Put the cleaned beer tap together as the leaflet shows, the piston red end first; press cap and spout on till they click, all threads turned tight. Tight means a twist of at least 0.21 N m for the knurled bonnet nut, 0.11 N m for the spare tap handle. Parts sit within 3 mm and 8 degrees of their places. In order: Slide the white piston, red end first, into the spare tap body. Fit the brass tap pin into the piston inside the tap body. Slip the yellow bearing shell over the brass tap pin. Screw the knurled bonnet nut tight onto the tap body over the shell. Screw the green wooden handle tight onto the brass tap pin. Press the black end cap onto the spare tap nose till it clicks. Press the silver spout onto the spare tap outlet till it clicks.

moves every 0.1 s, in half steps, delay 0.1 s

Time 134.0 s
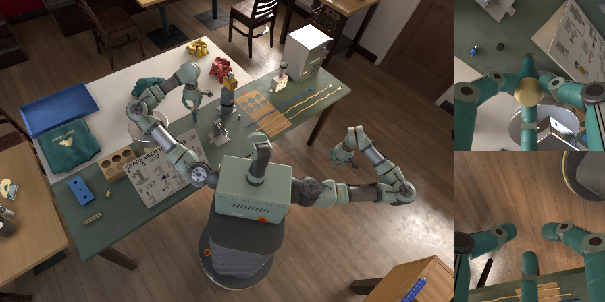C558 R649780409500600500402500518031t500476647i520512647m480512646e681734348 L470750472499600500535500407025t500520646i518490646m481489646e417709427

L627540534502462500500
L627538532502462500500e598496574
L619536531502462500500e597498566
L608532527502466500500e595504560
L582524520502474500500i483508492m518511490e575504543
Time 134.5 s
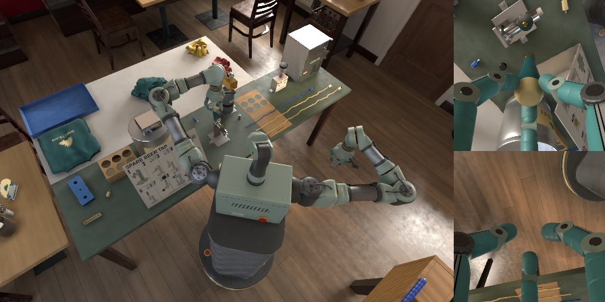C558 R649780410500600500402500518031t500476647i520512647m480512646e681734348 L500760481497600500562502422025t500520646i518490646m481489646e441706445

L555516513502482498500e553504529
L528508505
L508502501500496498500
hold
hold
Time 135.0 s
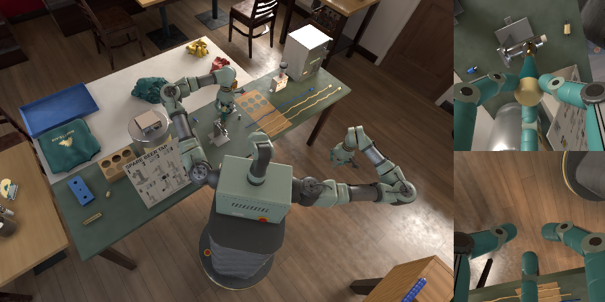C558 R649780409500600500402500518031t500476647i520512647m480512646e681734348 L508763483498600500569502427025t500520646i517490646m481489646e447707448

hold
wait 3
L494498499
hold
Li484510491m518510490
hold
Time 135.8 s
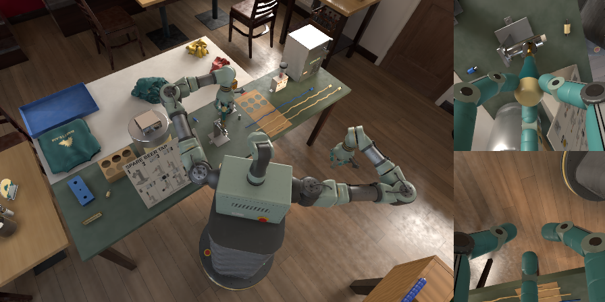C558 R649780409500600500402500518031t500476647i520512647m480512646e681734348 L508763483498600500568502427025t500520646i517490646m481489646e447707448

hold
L498500496
L497504496
L497514496502500498500
L496522498
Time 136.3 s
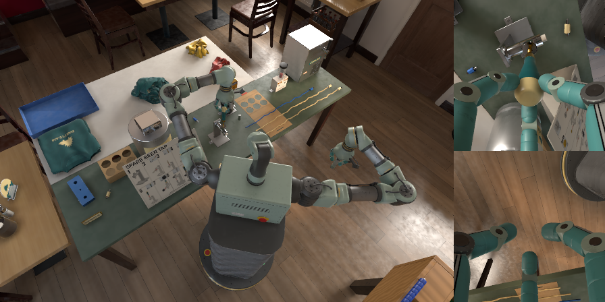C558 R649780409500600500402500518031t500476647i520512647m480512646e681734348 L508763483498600500568502427025t500520646i518490646m481489646e447707448

L496532498
L498534498
L498530498
L498520498
L496510498
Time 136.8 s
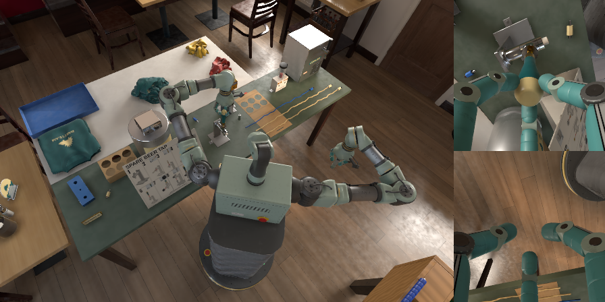C558 R649780409500600500402500518031t500476647i520512647m480512646e681734348 L507770483498600501568502427025t500520646i518490646m481489646e445712449

hold
hold
hold
L498500498500548500500
L498500498500594500500
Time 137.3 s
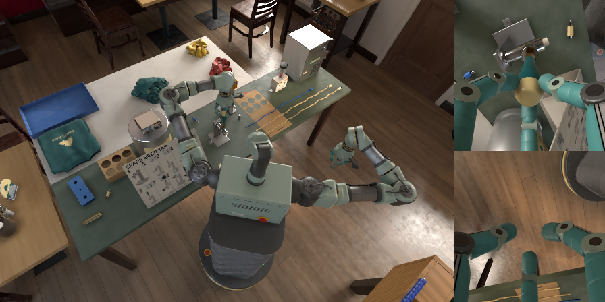C558 R649780409500600500402500518031t500476647i520512647m480512646e681734348 L507771482499600501564502424025t500520646i518490646m481489646e445713449

L497500496500630500500e497554512
L495500495500638500500
L495500495500640500500
L496500498500642500500
L496500498500642500500e503552508
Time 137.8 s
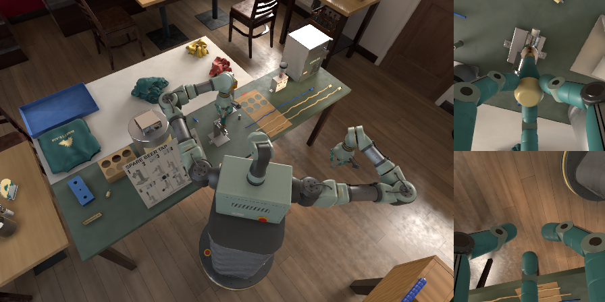C558 R649780409500600500402500518031t500476647i520512647m480512646e681734348 L507771482500600502479502402025t500520646i518490646m481489646e444721451

L496500498500642500500
L496500500500640500500e509556509
L496500500500640500500
L496500500500640500500e515552510
L496500500500640500500
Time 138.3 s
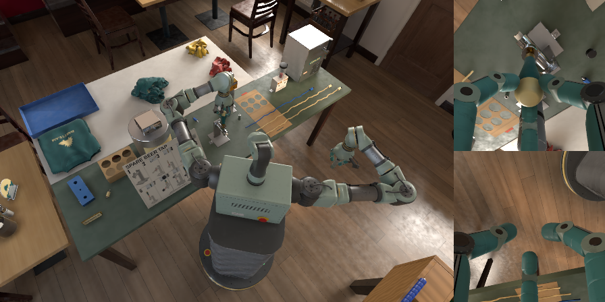C558 R649780409500600500402500518031t500476647i520512647m480512646e681734348 L507771482502600501404502471025t500520646i518490646m481489646e444731452

L498500500500640500500
L498500500500638500500e513520506
L498500500500636500500e506502503
L498500500500630500500e506494503
L498500500500598500500
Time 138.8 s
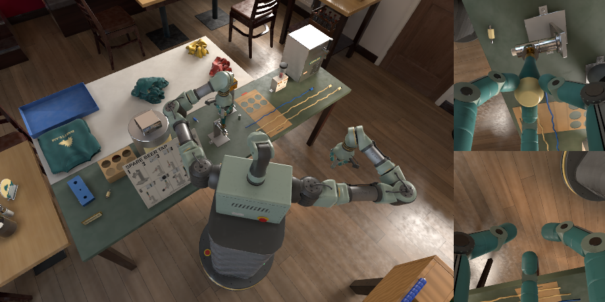C558 R649780409500600500402500518031t500476647i520512647m480512646e681734348 L507771483502600499433502574025t500520646i518490646m481489646e447737453

L498500498500554500500
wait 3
Lt500492497i490505496m512506495
Lt500499499i498501499m502501499
Lt500501500i501500500m499500500
Lt500502500i502499500m498499500
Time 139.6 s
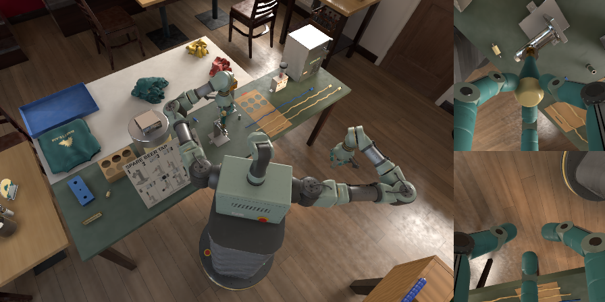C558 R649780409500600500402500518031t500476647i520512647m480512646e681734348 L507771483501600498453502588027t500521646i518489646m480489646e447737454

Lt500503500i503498500m497498500
Lt500504500i503498500
Li503498500
Lt500503500
L498496498502482500500e496482500
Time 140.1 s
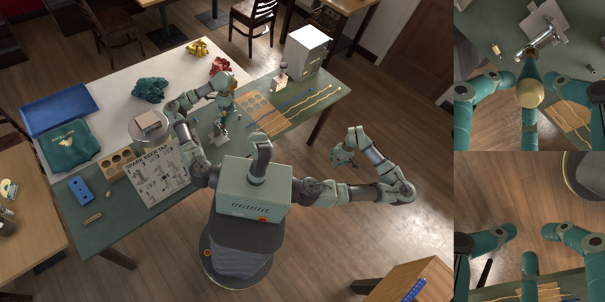C558 R649780409500600500402500518031t500476647i520512647m480512646e681734348 L507772483501600498453502588036t500526646i522487646m477487646e447737454

L498496498502438502500
L500496498504396502500
L500498496502370502500
L498498498502362500500
L496498498500360500500
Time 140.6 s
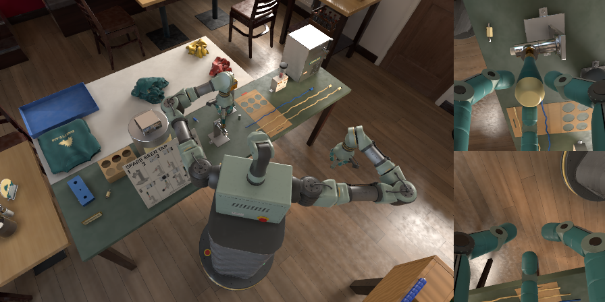C558 R649780409500600500402500518031t500476647i520512647m480512646e681733348 L507772482500600500407500536037t500527646i523487647m477487646e445727452

L496498500500358500500
L498498498500358500500e503458494
L498496498500358500500
L498496498500360500500
L498496498500360498500
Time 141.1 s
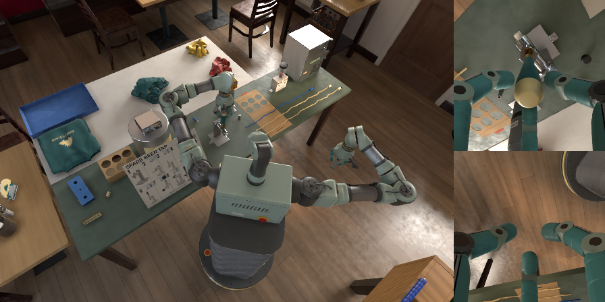C558 R649780409500600500402500518031t500476647i520512647m480512646e681734348 L507772482499600500424499435037t500527646i523487647m477487646e444717450

L498498498500360500500
L498498498500358500500
L498496498500358500500
L496496498502358500500e509462491
L496498498502360500500
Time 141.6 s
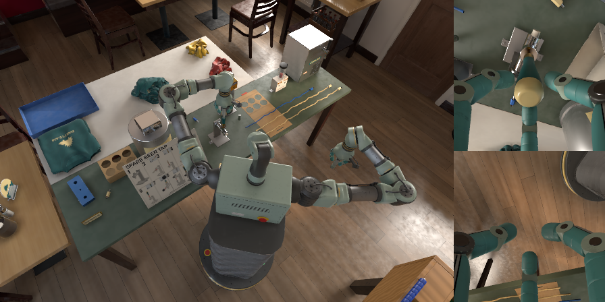C558 R649780409500600500402500518031t500476647i520512647m480512646e681734348 L507771483500600500510500400037t500527646i523487647m477487646e446708448

L498498498500360500500
L498498498500360498500
L498496498500376498500
L496498498502420500500
hold
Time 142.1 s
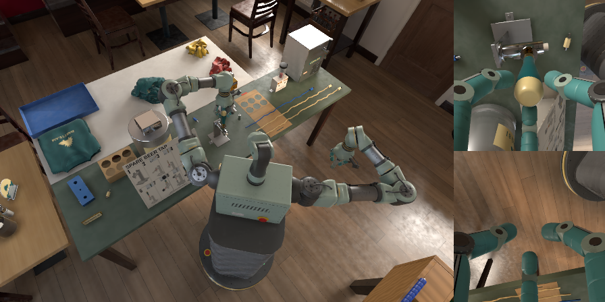C558 R649780409500600500402500518031t500476647i520512647m480512646e681734348 L507771483500600500589500455037t500527646i523487647m477487646e448699446

hold
hold
Lt500498500i498501500m502501500
Lt500496500i496502500m504502500
Lt500496500
Lt500496500i496502500m504502500
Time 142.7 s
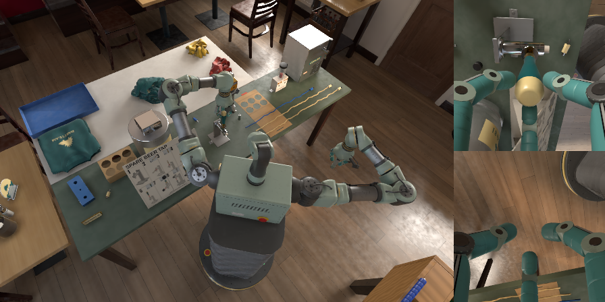C558 R649780409500600500402500518031t500476647i520512647m480512646e681734348 L507772483500600500593501463032t500524646i521488647m479488646e449697445

Lt500496500i496503500m504502500
Lt500501500i500501500m504502500
Lt500496499i495503498m505503498
Lt500491496i488507494m511506494
L498498498500502500500t500487494i484509491m514508492
L498498498500536500500t500490496i487507494m511506494
L498496498500582500500
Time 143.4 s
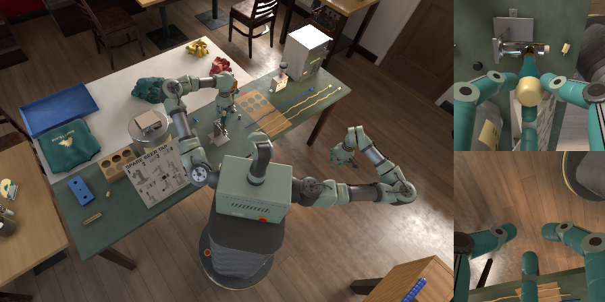C558 R649780409500600500402500518031t500476647i520512647m480512646e681734348 L507772482499600500591501458025t500521646i518489646m482490646e449697445

L498496498500618498500
L496498498500634500500i489508494
L498498498500636500500t500490495i487509493m513507493
L498498498500638500500t500488495i485510492m515508492
L498498498500638500500t500487494i484511491m516509491
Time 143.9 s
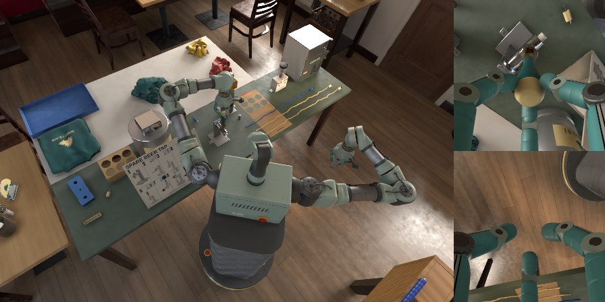C558 R649780409500600500402500518031t500476647i520512647m480512646e681734348 L507772482500600500519500402025t500521646i518489646m482490646e445707448

L498498498500638500500
L496498498500636500500
L496498498500636500500e500552514
L498498500500636500500
L498498498500638500500
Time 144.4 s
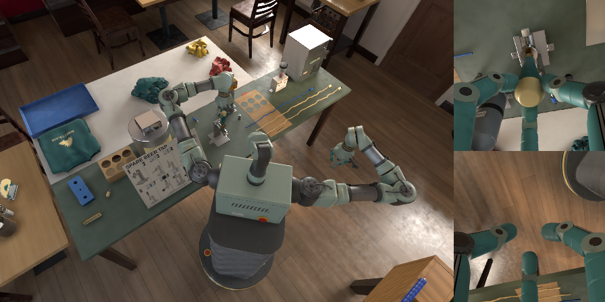C558 R649780409500600500402500518031t500476647i520512647m480512646e681734348 L507772482500600500425500434025t500521646i518489646m482490646e444717450

L498498498500638500500
L498498498500638500500
L498498498500636500500e509552511
L498496498500636500500
L498498498500636500500
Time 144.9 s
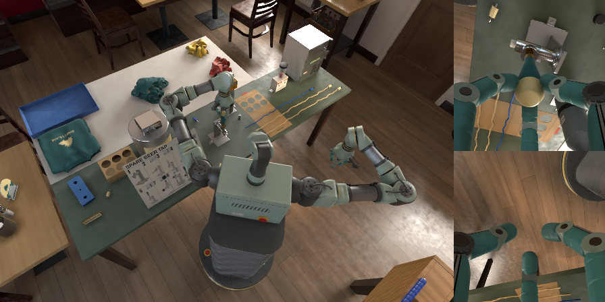C558 R649780409500600500402500518031t500476647i520512647m480512646e681734348 L507772482500600500402500521025t500521646i518489646m482490646e444725452

L498498498500638500500
L498498498500638500500
L498496498500638500500e506518503
L498498498500636500500e506506503
L498498498500636500500e500502500
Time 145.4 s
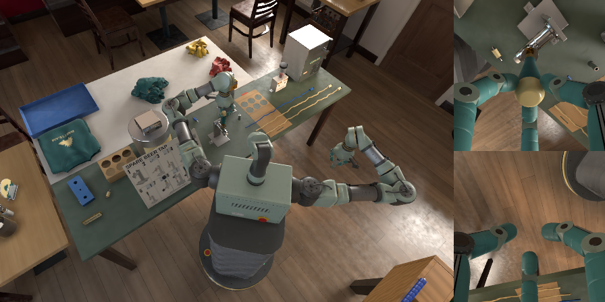C558 R649780409500600500402500518031t500476647i520512647m480512646e681734348 L507772482500600500469500595025t500521646i518489646m482490646e446733453

L496496498500636498500e500504500
L498498498500634498500e500502500
L496498498500600500500
L498496498500556500500i485512491m516508492
hold
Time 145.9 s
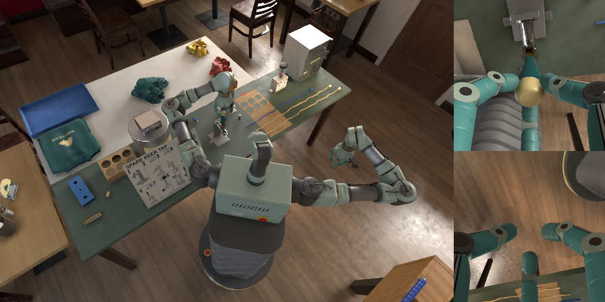C558 R649780409500600500402500518031t500476647i520512647m480512646e681734348 L507772483500600500558500581025t500521646i518489646m482490646e446733453

hold
hold
L496498498500546500500e502496500
L496498498500590500500e500502500
L498498498500624500500e502500500
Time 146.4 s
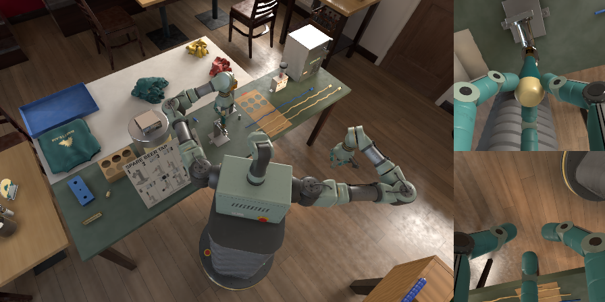C558 R649780409500600500402500518031t500476647i520512647m480512646e681734348 L507772483500600500576500565025t500521646i518490646m483490646e446733453

L498496498500632500500
L498498498500636500500
L498498498500628498500
L498498498500590498500
L498498498500546500500
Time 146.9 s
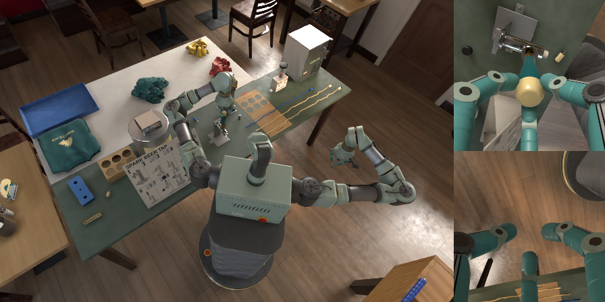C558 R649780410500600500402500518031t500476647i520512647m480512646e681734348 L507772483500600500597500477025t500521646i518490646m483490646e447738454

hold
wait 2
Lt500493497i492506496m508505496
Lt500500501i499500500m501500500
Lt500502500i501499500m499499500
Lt500503500i502499500m498499500
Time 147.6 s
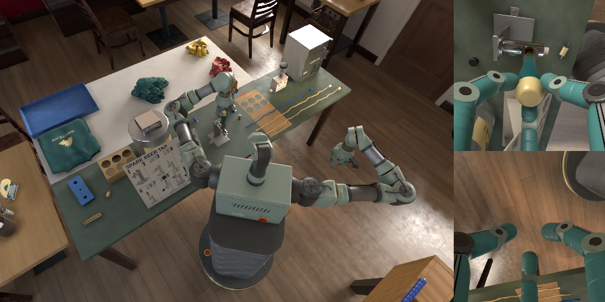C558 R649780409500600500402500518031t500476647i520512647m480512646e681734348 L507772483500600500596500471027t500522647i519489647m482489646e448738454

Lt500503499i503499499m497498499
Li502499500m498499500
Li502499500m498499500
Lt500501500i502499500m498499500
L496498498500474500500m498499501
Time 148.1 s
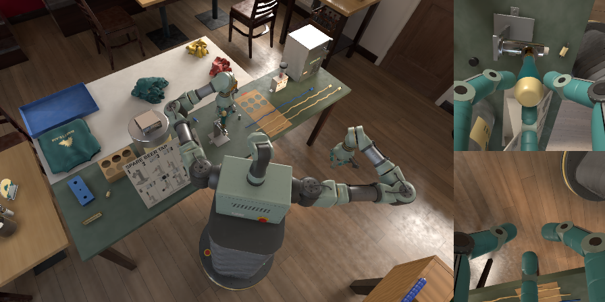C558 R649780409500600500402500518031t500476647i520512647m480512646e681734348 L507772482500600500596500471034t500525646i522488646m479488646e448738454

L496498498500428498500t500501501
L496496500500386500500
L498496498500364500500
L498496498500358500500
L498498498502356500500i500500501
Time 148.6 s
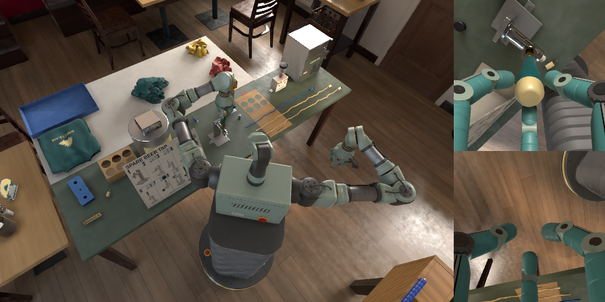C558 R649780409500600500402500518031t500476647i520512647m480512646e681734348 L507772483500600499593501536037t500527647i523487646m477487647e446732453

L496498498502356500500
L498498498500356500500
L498496498500356500500
L498496498500356500500
L498496498500356500500
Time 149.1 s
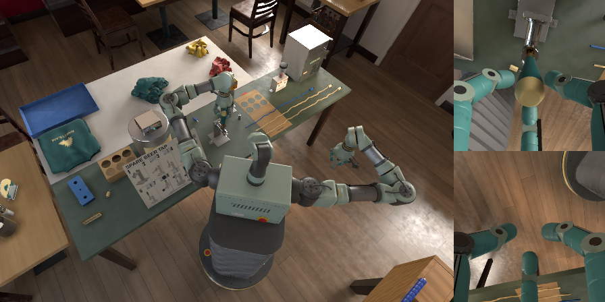C558 R649780409500600500402500518031t500476647i520512647m480512646e681734348 L507772482500600500511500599037t500527647i523487647m477487647e444721451

L498498498500356500500
L498498498500356500500
L496498500500356500500
L496498500502356500500
L496498498500354500500
